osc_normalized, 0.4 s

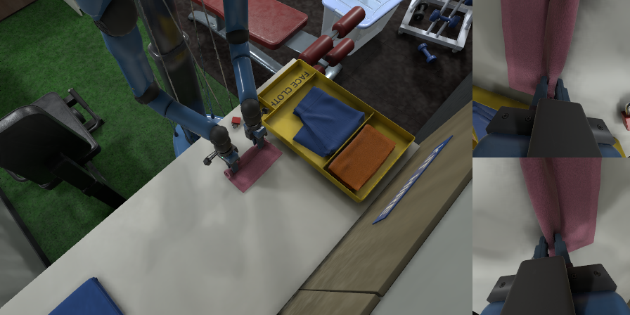R 399 -142 20, 28 0 -96, 96 0 28, 18. L 398 19 19, 27 -4 -96, -96 0 -27, 19. Base. Camera 783 -437 1206, -31 26 -91, 70 71 -4

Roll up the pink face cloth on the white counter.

[0.025, -0.002, 0.034, -0.008, 0.216, 0.001, 0.76, 0.026, 0.000, 0.029, 0.001, 0.208, -0.002, 0.78, 0.000, 0.000, 0.000]
